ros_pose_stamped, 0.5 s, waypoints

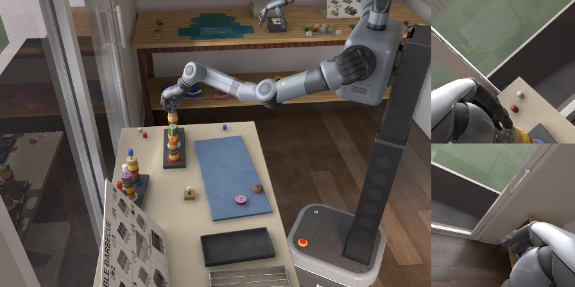R 534 -273 396, 1 0 -100, 100 0 1, 96, tips 17 -13 122, 29 106 123, 6 107 125, -18 107 121. L 783 256 152, 3 0 -100, -90 -44 -3, 0, tips 18 -41 121, 24 -56 123, 6 -55 122, -13 -41 65. Base. Camera -119 1554 1121, 37 -71 -60, -89 -46 -1
right_pose: {position: {x: 0.5340, y: -0.2731, z: 0.3962}, orientation: {x: 0.707, y: 0.707, z: 0.003, w: 0.001}}
right_gripper: {position: 0.0960}
right_thumb: {thumb_x: 0.0168, thumb_y: -0.0127, thumb_z: 0.1219}
right_index: {index_x: 0.0291, index_y: 0.1060, index_z: 0.1235}
right_middle: {middle_x: 0.0056, middle_y: 0.1070, middle_z: 0.1246}
right_ring: {ring_x: -0.0180, ring_y: 0.1068, ring_z: 0.1211}
left_pose: {position: {x: 0.7827, y: 0.2557, z: 0.1517}, orientation: {x: -0.848, y: 0.530, z: -0.013, w: 0.009}}
left_gripper: {position: 0.0000}
left_thumb: {thumb_x: 0.0181, thumb_y: -0.0408, thumb_z: 0.1213}
left_index: {index_x: 0.0243, index_y: -0.0558, index_z: 0.1231}
left_middle: {middle_x: 0.0056, middle_y: -0.0555, middle_z: 0.1219}
left_ring: {ring_x: -0.0132, ring_y: -0.0407, ring_z: 0.0650}
base: {forward: 0.0000, left: 0.0000, turn_left: 0.000}

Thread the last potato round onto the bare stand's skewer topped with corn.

right_pose: {position: {x: 0.5419, y: -0.2706, z: 0.3930}, orientation: {x: 0.707, y: 0.707, z: 0.000, w: 0.000}}
left_pose: {position: {x: 0.7812, y: 0.2601, z: 0.1360}, orientation: {x: -0.848, y: 0.530, z: -0.001, w: -0.001}}
left_gripper: {position: 0.0119}
left_thumb: {thumb_x: 0.0168, thumb_y: -0.0316, thumb_z: 0.1233}
left_index: {index_x: 0.0244, index_y: -0.0600, index_z: 0.1247}
left_middle: {middle_x: 0.0056, middle_y: -0.0595, middle_z: 0.1241}
left_ring: {ring_x: -0.0132, ring_y: -0.0407, ring_z: 0.0651}
base: {forward: -0.0001, left: 0.0000, turn_left: 0.000}
